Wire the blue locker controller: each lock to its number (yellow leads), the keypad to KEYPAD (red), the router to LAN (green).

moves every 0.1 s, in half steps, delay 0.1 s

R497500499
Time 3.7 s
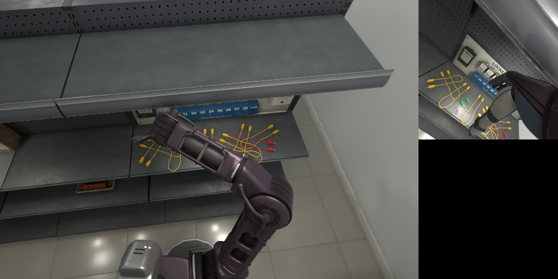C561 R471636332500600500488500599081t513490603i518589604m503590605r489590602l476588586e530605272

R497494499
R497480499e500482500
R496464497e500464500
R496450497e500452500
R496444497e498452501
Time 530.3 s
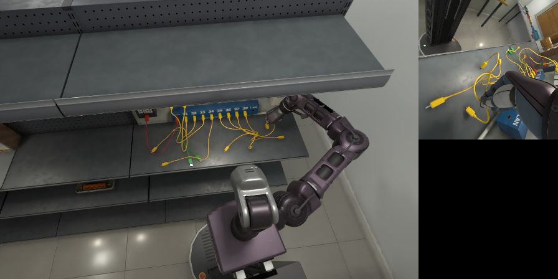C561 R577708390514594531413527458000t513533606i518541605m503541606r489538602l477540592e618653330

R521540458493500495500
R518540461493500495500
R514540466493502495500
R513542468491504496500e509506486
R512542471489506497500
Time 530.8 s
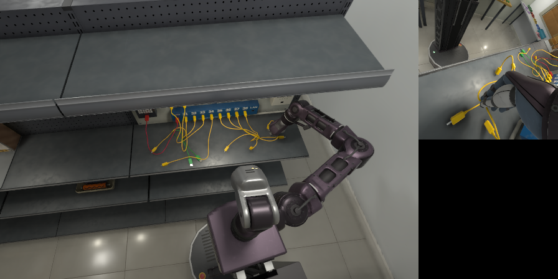C561 R582719380519595525414528457000t513533606i518541605m503541606r489538602l477540592e622657325

R511542474487506498500
R509540477487508498500
R507534483488508499500
R506526486489506501500
R503518489491504500500
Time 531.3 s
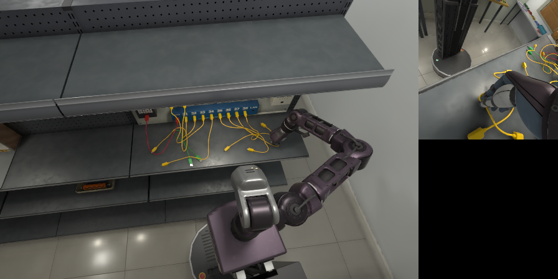C561 R585729374522597514412526459000t513533606i518541605m503541606r489538602l477540592e622659324

R501510493
hold
hold
hold
hold
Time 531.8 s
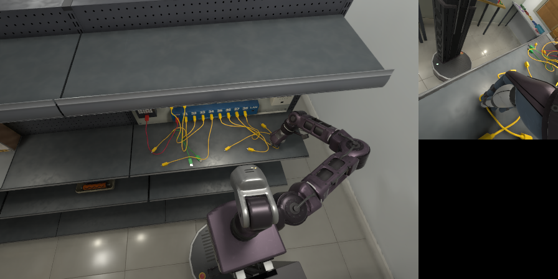C561 R586732373522597510412524460000t513533606i518542605m503541606r489538602l477540592e622659325

hold
hold
hold
R499500498500522504500
R496500500500542509500
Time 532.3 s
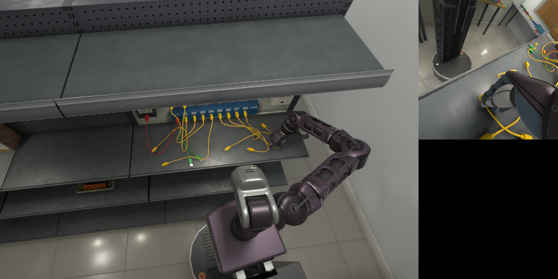C561 R586732373521597509410523464000t513533606i518542605m503541606r489538602l477540592e622660324

R494502501500554513500
R494502501498554514500
R493502499498554514500
R492502502499552512500t502523492r500501500
R494502501500534509500t501515495i499495498m500500499r500505501l499504501
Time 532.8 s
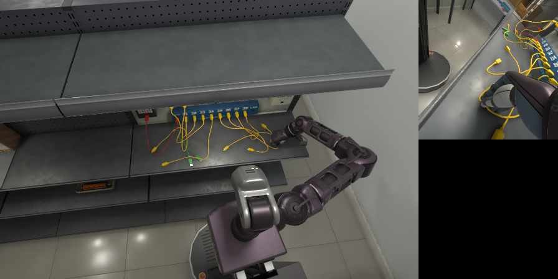C561 R584732373512599499401512509000t513533606i518542605m503540606r489538602l477540592e627662317

Rt500500498i500508501m500509499r500510501l498511501
Rt500490498i500514500m500515499r499518501l499517501
Rt500488498i500516501m500514500r500512500l500515500
Rt501488498i500519499m500510500r501508499l501509499
Rt500494500i500516499m500504501r501504499l501504499
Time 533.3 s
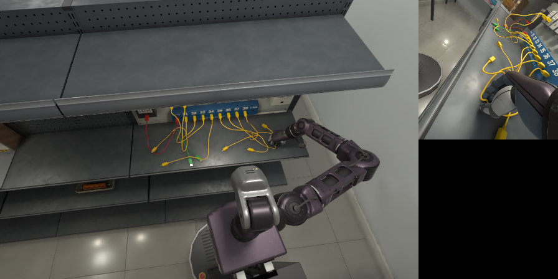C561 R584732373510600499402510515014t512525604i517549605m503554605r489554603l476556593e627662316

Rt500498500i500513499m500503501
Rt500501501i500509500
hold
R497502499499500498500i500503501m500503501
Ri500501501
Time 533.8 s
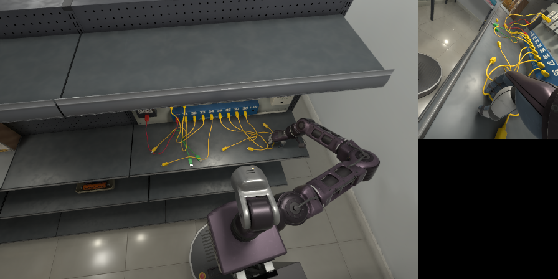C561 R584732373510600499402510516024t513522605i517562603m503556605r490557602l477559592e627662316

Ri500500502
Ri501499502
R499502498t500498500m500504502r500502500l500501500
R500496500m500503501
R501484497t500499500m500501500
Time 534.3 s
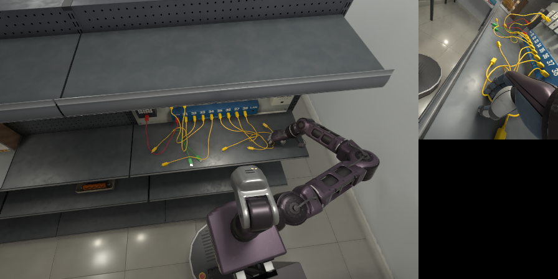C561 R584732373510600498402510516026t513521605i518561606m503559606r490558602l477559592e627662316

R499468498i500499501l500501500
R496456497502500499500i499498500m500499499
R489452501503512496500i499497500
R482454500504524491500i500498499m500499500
R478464500507540487500
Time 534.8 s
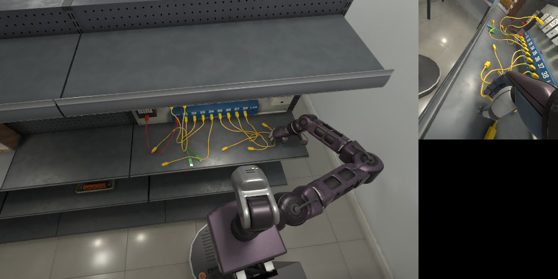C561 R583722373513599499404512523025t513521605i517558606m503559605r490559602l477560592e629662313

R473474500511552486500
R470480502514558488500
R470484502516560492500
R471486504517560498500
R472486503517560502500
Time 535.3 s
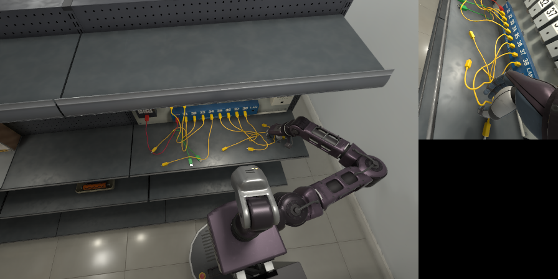C561 R577717374522598502427515567025t513521605i518558605m503558605r490559602l477560592e630662311

R472486503515560508500
R475486504515558515500
R477488503513558520500
R479488502511556526500
R481486503507556530500
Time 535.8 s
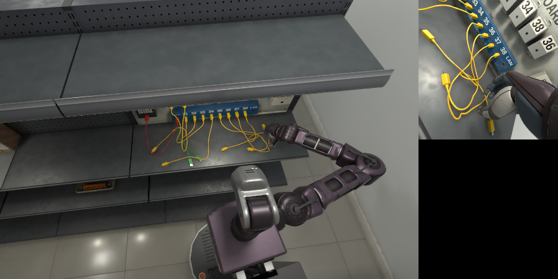C561 R571714375512599505463500593025t513521605i518558605m503558605r490559602l477560592e629662312

R483486502503554532500
R485486501500552534500
R485486501500550534500
R489486501498546530500
R492488502496538527500
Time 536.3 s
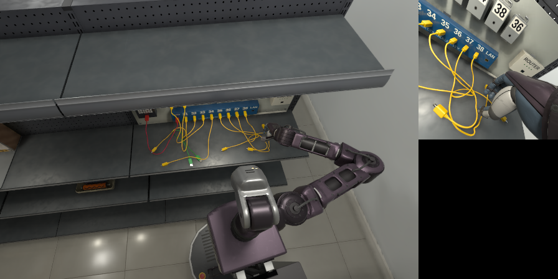C561 R567710375484599507513495599025t513521605i518558605m503558605r490559602l477560592e628661314

R494490501495526521500
R496492500498516513500
R497496499498508505500
R497498499
hold
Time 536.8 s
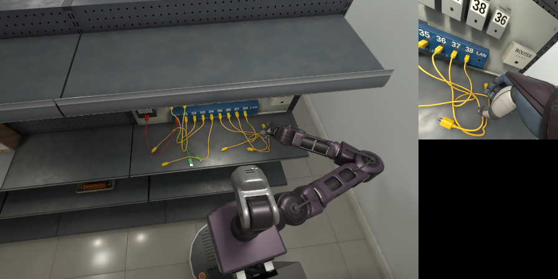C561 R566709376475597507527500596025t513521605i518558605m503558605r490559602l477560592e628661314

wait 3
R497500499
hold
hold
R494502497496498502500
R487508493492496502500
R477528487486492503500
R468548483482488505500
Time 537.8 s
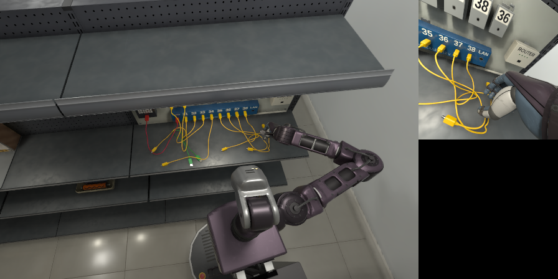C561 R564710375474596503525504597025t513521605i518558605m503558605r490559602l477560592e628661315

R466550477487490505500
R466540475492494502500
R475526477500498500500
R481516485504500498500
R489512492
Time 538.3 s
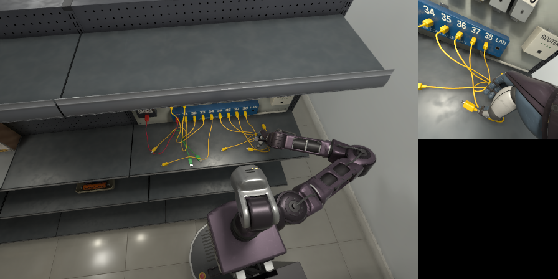C561 R557720369472596495519511597025t513521605i518558605m503558605r490559602l477560592e625662320

R494508497
R495506498
hold
hold
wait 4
R478510500498500501500
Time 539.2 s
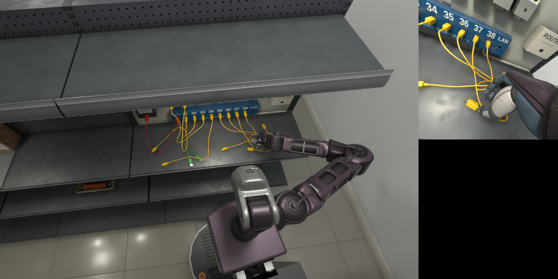C561 R556722369472596495520510597025t513521605i518558605m503558605r490559602l477560592e624662321

R461518502496500500500
R455522505496500500500
R462520504496500500500
R470520502
R478520500498498501500
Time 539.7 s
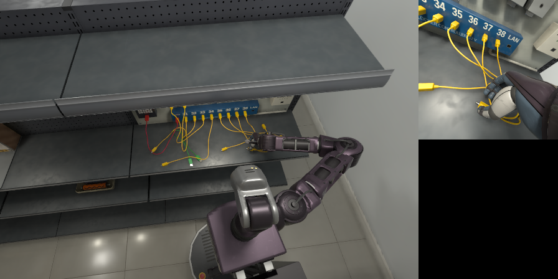C561 R548726370472596492519514597025t513521605i518558605m503558605r490559602l477560592e618663331

R484518499498498501500e484498517
R488516499e490496512
R491514500e493500508
R496514500e496508502
R505508497
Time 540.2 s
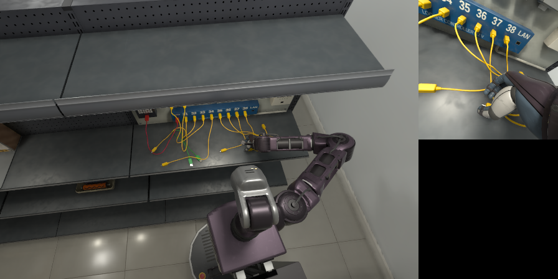C561 R545731370472596491518515597025t513521605i518558605m503558605r490558602l477560592e615664334

R515506494497500499500
R520504492
R523504492
R523504492r499502501
R521504493498502501500t500501500r499497501l500496500
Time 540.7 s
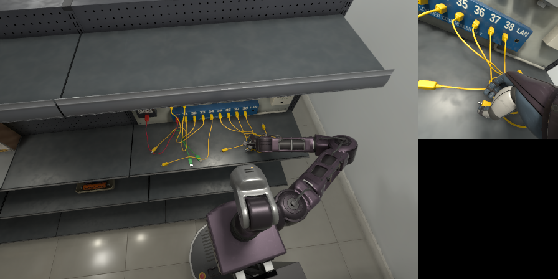C561 R548731369472596490518515597025t513521605i518558605m503558605r490558601l477560592e617664331

R516506496486502503500t500506499i500498500m500498500r499494501l500494500
R511508499473502505500t500502500r499497500l500498500
R506508499467502506500t501507498i500497499m500498499r499499499l500497500
R505510497467502506500t500503500i500496500m500496500r498499500l500495500
R505508493477500503500t500503500i500496500m500495500r498501500
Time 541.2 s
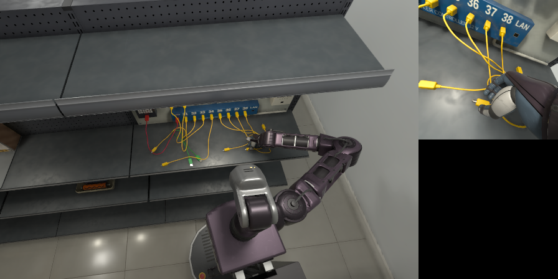C561 R550730370469593479518527595019t513524604i518556605m504555605r491558602l477556592e619662329

R504508491t500501501l500494500
Rt500503500i500496500m500495500r498502501l500494500
R503508489496502500500t500504500i500496500m500495500l500494500
Rt500504500i500496500m500495500l500494500
Rt500504500i500496500m500495500l500494500
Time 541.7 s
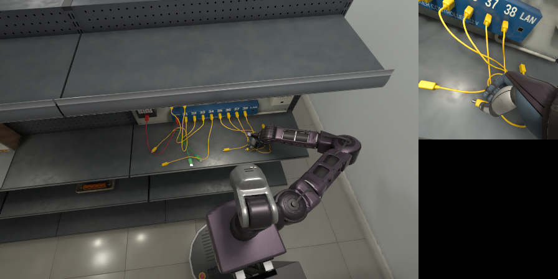C561 R551730370468590471517536592007t513529604i518549605m504549606r491560601l477546592e618662330

Rt500499500i500496501m500500499r498502501l500495500
Ri500496500
Ri500494499
Ri500493498m500501500
hold
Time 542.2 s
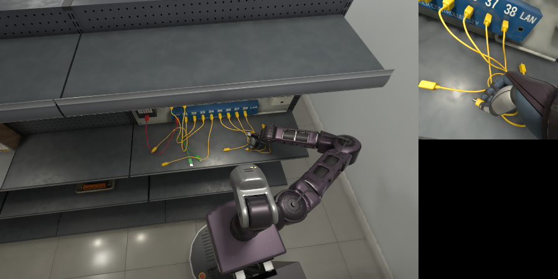C561 R551730370468590470517536592005t513528605i518544605m504548605r491560601l477540592e618662330

hold
Rt500506498i499500500l500502500
Rt500510497i499499499m500499499
hold
Rm500499500
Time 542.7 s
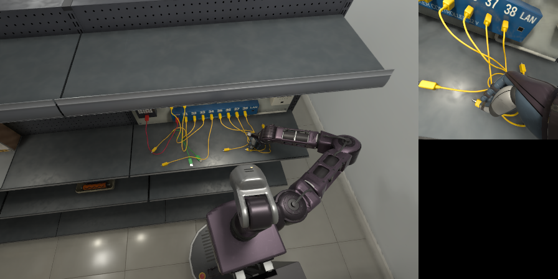C561 R550730370468590470517536592002t513530604i518541605m504548605r491560601l477542592e618662330

hold
hold
hold
R503508494t500504499i500498500m500501500l500501500
R502504495t500498500i500505500m500504500r499500501l499506500
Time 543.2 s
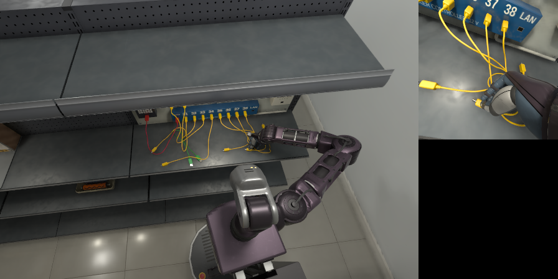C561 R551730370468590470517536592000t513532603i518542605m504547605r491561601l477542592e618662330

Rt500491501i500513501m500509501r498498501l499514500
R502502495t500488501i500513500m500510501l499515500
Ri500512500m500509501l500509500
Rm500508501r498497500l501506499
R504498491504502498500
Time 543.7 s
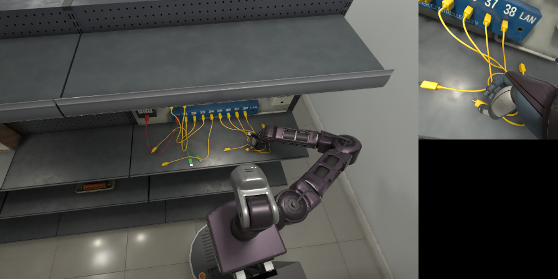C561 R551730370468590470517537592021t513522604i518556605m504555605r490561602l476557592e618662330

R510494488510502497500m500506500
R514486484521502496500
R513480482530500493500m500499500r501500500
R513478482537500492500m500497500
R511478483537500492500
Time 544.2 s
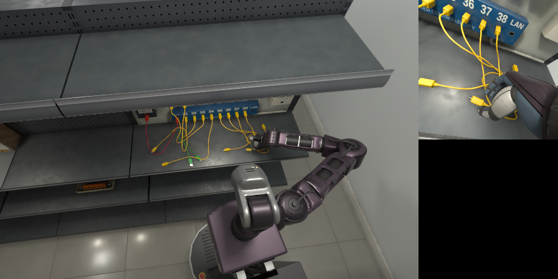C561 R554727367471595485519520596026t513521604i518558605m504561605r489558602l477560591e623663324

R511482486533500494500
R507486487529500494500
R504492491521500496500
R500496496512500498500
hold
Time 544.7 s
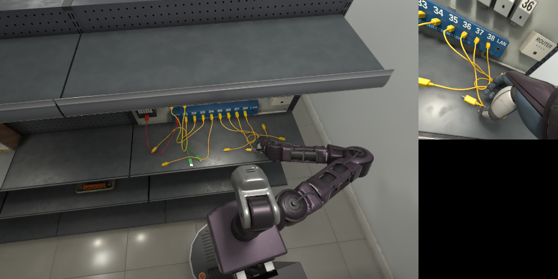C561 R557723365475596509519496598025t513521604i518558605m504558605r490558602l477560591e625664319

R497500499502500499500
hold
hold
R488508499512496498500
R479518499522492495500i500499500m500499500
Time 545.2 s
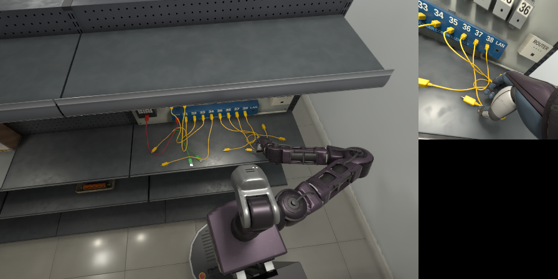C561 R556723365476596511519493598025t513521604i518558605m504558605r490558602l477560591e625665320

R473524500529488494500
R471524501529488496500
R474522502526488498500e481522524
R480520501520492499500e482514523
R488516502512496498500e488512515
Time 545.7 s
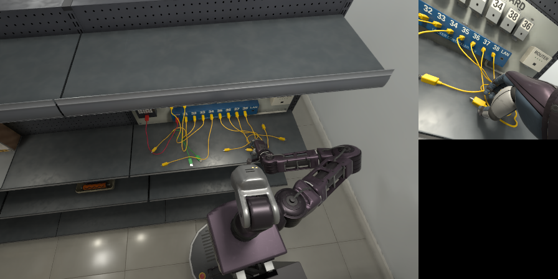C561 R551729366477593529510472596024t513521604i518557605m504558605r490558602l477560591e621669325

R492512502
R495510503
hold
R498504501t499499500
hold
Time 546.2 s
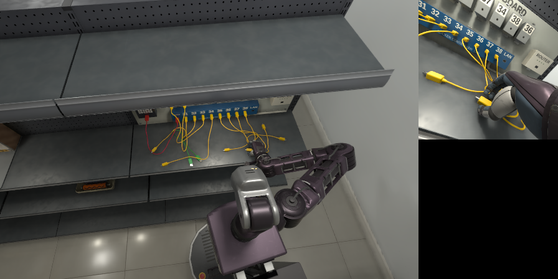C561 R549731367477591534508467594023t513522604i518557605m504558605r490558602l477560591e619671328

Rt499503500i500496500m500495500r500495500l500495500
hold
Ri500496500m500495500r500495500l500495500
Rt500502501i500496500m500495500r500495500l500495500
Rt500502501i500496500m500495500r500495500l500496500
Rt500502501i500495500m500495500r500495500l500496500
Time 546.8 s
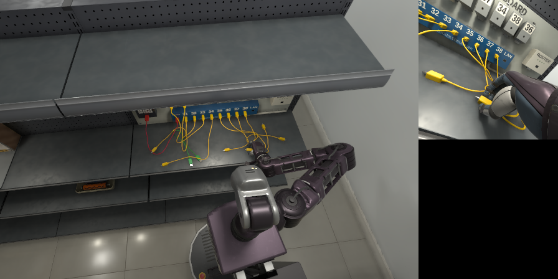C561 R549731367477591534508467594014t513526604i518553605m504552605r490552602l477554591e619671328

Rt500498500i500497500m500500499r500495500l500496500
Rt500506498i500497499m500498499l500495500
Rt501513496i500494498m500496498
Rt501518494i499492497m500495498
Rm500495498r500499500
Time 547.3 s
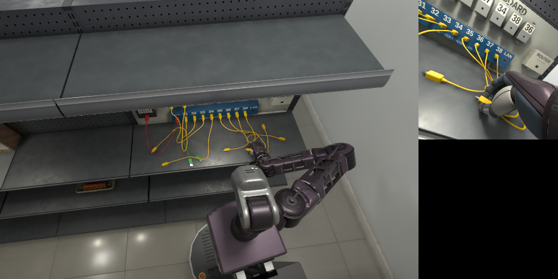C561 R549731367477591534508467594010t513528604i518550605m504550605r490546602l477547591e619671328

Rt500512496i499493497r500498500l500499500
hold
Rr500497499
hold
hold
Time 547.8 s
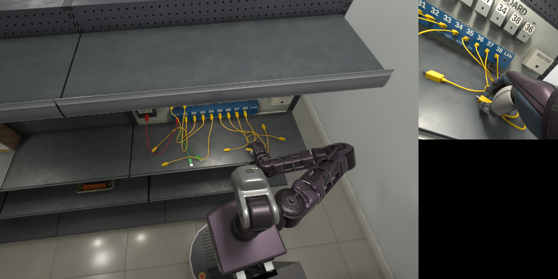C561 R549732367477591534508467594009t513528604i517551605m503550605r489545603l477546591e619671328

hold
hold
R497496499t501513496i500492498
R497490499t501514495
R497480499
R497472499499498498500
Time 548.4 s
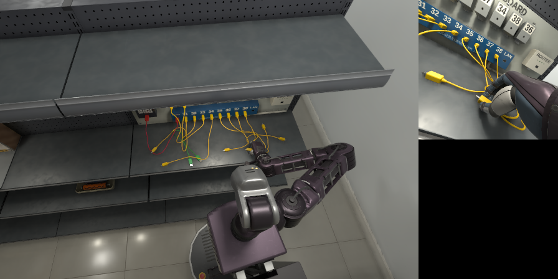C561 R549731367477591534508467594009t514528604i517551605m503550605r489544602l477546591e619671328

R497466508493496495500
R496462518486492489500
R495464530475488482500
R492470536463484476500
R489470535455488478500t500514495i500491497m500495498
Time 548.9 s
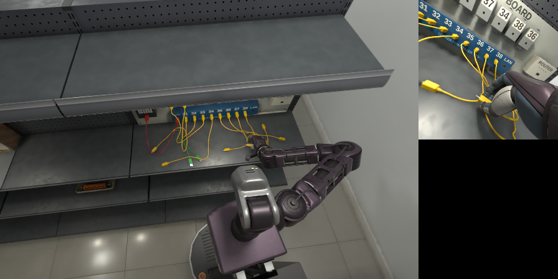C561 R549722371484597521499479598009t514529604i517551606m503550605r489544602l477546591e620663328

R486468530452498482500
R487464518452514491500e464450539
R489462508454526499500e465452532
R491460496462534509500e479462516
R494460488465538516500e490470503
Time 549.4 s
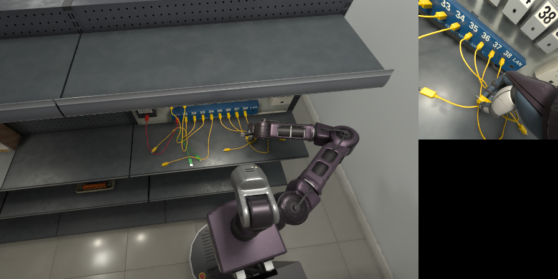C561 R547715376493599485504515599009t514529604i518551606m503549605r489544602l477546591e612654336

R495458482471540522500e504476491
R496460479474540525500
R496464479481534524500
R496470479486526521500
R496480484491516514500
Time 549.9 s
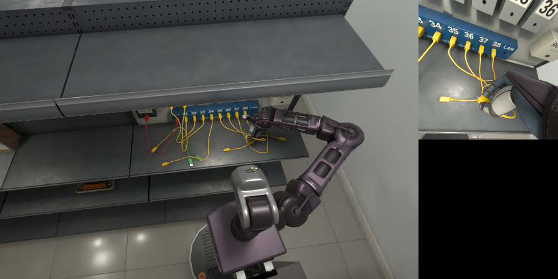C561 R545705372468589468529541586009t514529604i518551606m503549605r489544602l477546591e613649334

R497488490495508507500
R497494495
hold
hold
hold
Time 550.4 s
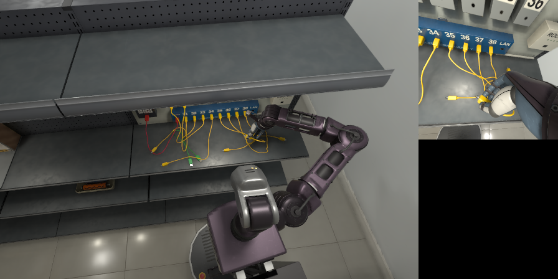C561 R545702370459585467532547582009t514529604i518551606m503549605r489544602l477546591e615649332

B501503500
B502514500
B505528500
B508542500
B510552501
B511558501
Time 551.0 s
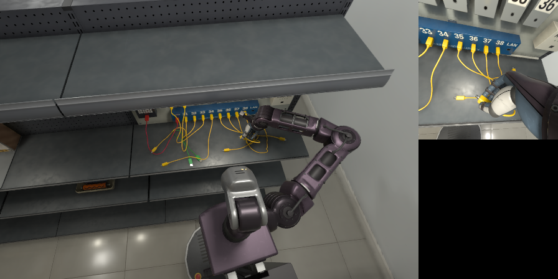C561 R532702368459585467532547582009t514529604i518551606m503549605r489544602l477546591e598649331

B511560501
B510558500
B509551500
B508541500
B505528500
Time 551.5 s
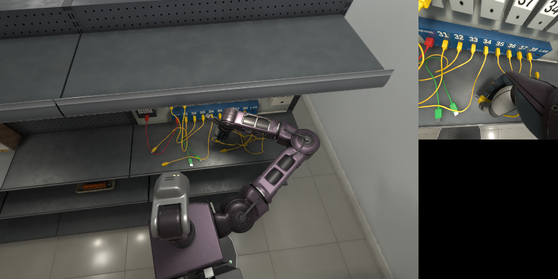C561 R503702366460585467532547582009t514529604i518551606m503549605r489544602l477546591e574649328

B502514500
hold
hold
hold
hold
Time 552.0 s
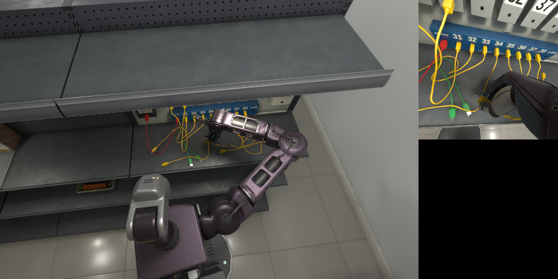C561 R497702365459585467532547582009t514529604i518551606m503549605r489544602l477546591e567649327

hold
hold
hold
hold
hold
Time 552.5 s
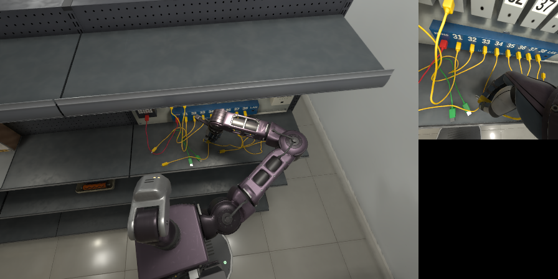C561 R496702365459585467532547582009t514529604i518551606m503549605r489544602l477546591e566649327

hold
R494496505495508507500
R491492514488516515500
R491488523481528524500
R491482530475538531500
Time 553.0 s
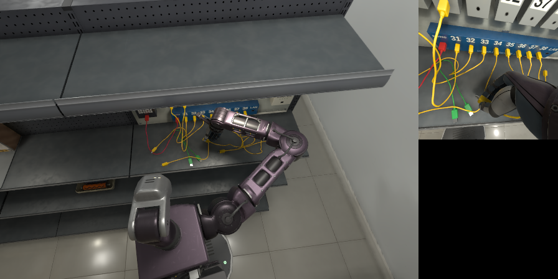C561 R495701367451580465534554577009t514529604i518551606m503549605r489544602l477546591e566650328

R490480532473544534500
R489480531474544536500t501516494i499490496m501494498
R491478530474544536500t501518493i499489496r500498499
R491478527474544536500t501520492i499488495m501493497
R491478527474544536500i500488496
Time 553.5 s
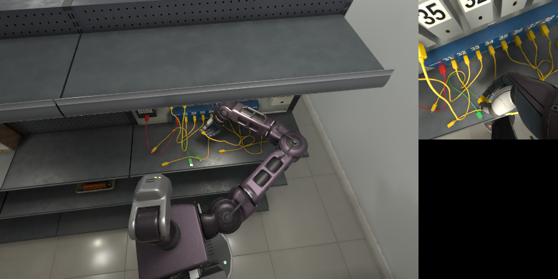C561 R492695375419553474537580547009t514529604i517551605m504549605r489544602l477546591e567653327

R491478525472544537500t500514495i500491497m500495498l500499500
R491476525472544537500t500515495
R492478524475544534500t500514495
R492480524477540530500e507502492
R493484522480534526500
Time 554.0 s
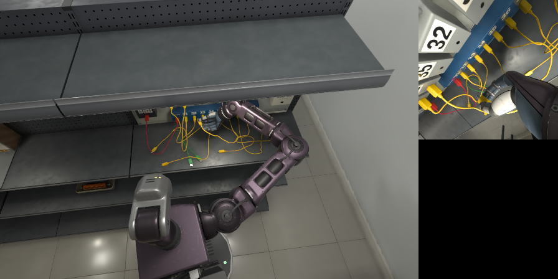C561 R490688383402521501521597513009t514528604i517551605m503549605r489544602l477545591e569655325

R494486519486524521500
R495490516489516514500
R495494512495508507500
R495498507
R496498505
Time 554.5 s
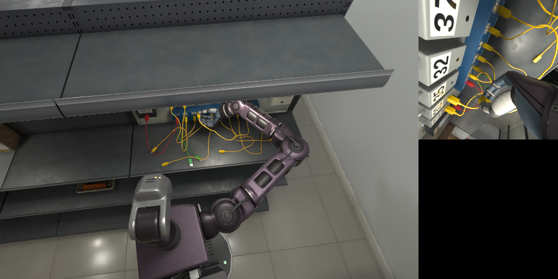C561 R489686388401508515509600501009t514528604i517551605m503549605r489544602l477545591e569655326

hold
hold
hold
hold
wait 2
R497500515507502501500
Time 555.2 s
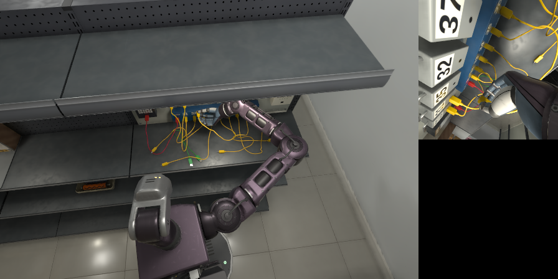C561 R489685389401508515509600501009t514528604i517551605m503549605r489544602l477545591e568655326

R496500531514502502500
R493500539516502501500
R494500537512502501500
R493498531
R495498525503500501500
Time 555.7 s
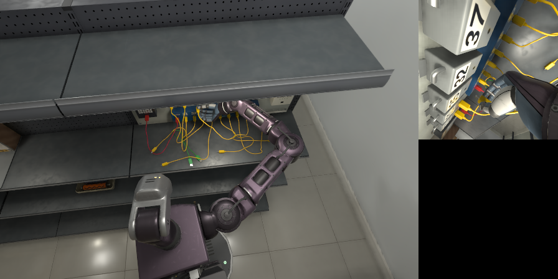C561 R488686396402506517508599510009t514528604i517551605m503549605r489544602l477545591e566656329

R495500516
R497498511
R497498506
R498498505
R497498504
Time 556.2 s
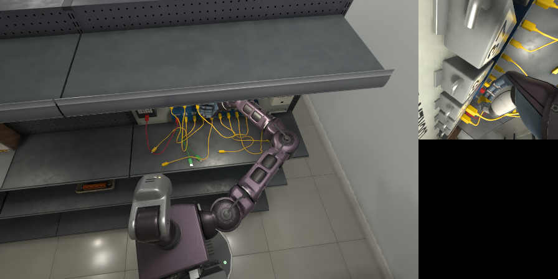C561 R487685401402506517507599511009t514528604i517551605m503549605r489544602l477545591e563656332

R497498504
R496500502
R497500504
hold
R497498504t501516495i500490497m500494498
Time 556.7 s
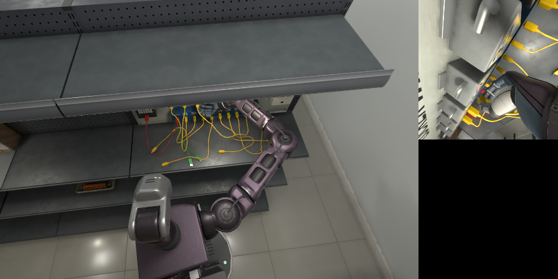C561 R487685402402506517507599511009t514528604i517551605m503549605r489544602l477545591e562656333

Rt501518494
Rt501520493i500488496m500493498
Rt501521491i500487495m501493497r501498499
Rl500499500
Rm501492496
